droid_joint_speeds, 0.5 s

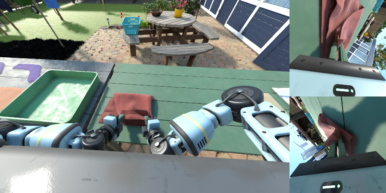R joints 98 14 -122 128 -1 -92 33, 396 6 855, 80 29 -53, -55 1 -83, 7. L joints 72 50 -97 140 -12 -80 4, 398 142 856, 80 -20 -57, 58 -1 81, 7. Torso joints 438. Base. Head 3 52. Camera 172 4 1342, 61 3 -79, 5 -100 0

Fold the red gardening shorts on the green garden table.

[-0.03, -0.02, -0.03, -0.02, -0.06, -0.03, 0.01, 0.96, -0.04, 0.00, -0.02, -0.02, -0.09, 0.01, 0.02, 0.94, 0.000, 0.000, 0.000, 0.000, 0.00, 0.00]
